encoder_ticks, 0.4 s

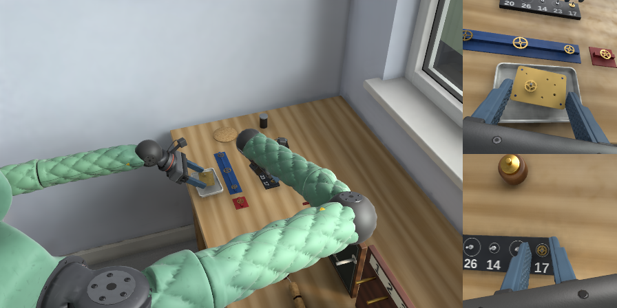R joints 78 44 -96 89 55 -77 -85, 911 -321 745, 33 -29 -90, -66 -75 0, 25. L joints 56 29 -72 94 -115 42 -6, 842 -83 745, 34 -68 -65, -90 -44 0, 69. Torso joints 605. Camera -273 -589 1872, 72 25 -65, 30 -95 -4
2939,2545,958,3064,2668,1177,1077,25,2689,2379,1224,3117,739,2525,1978,69,605

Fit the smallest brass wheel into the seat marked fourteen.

2931,2542,956,3058,2662,1184,1079,25,2680,2378,1222,3108,742,2514,1964,59,605
